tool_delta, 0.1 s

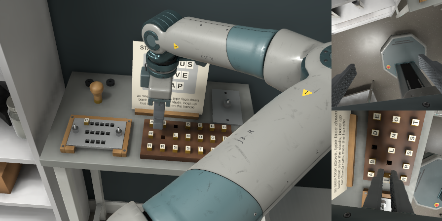R 17 635 578, 0 100 1, -5 1 -100, 14. L -423 378 411, 0 100 0, 98 0 -19, 128. Camera 1611, 4 72 70, 100 -6 0

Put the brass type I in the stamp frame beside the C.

R439491492500500500493 L500500500500500500500
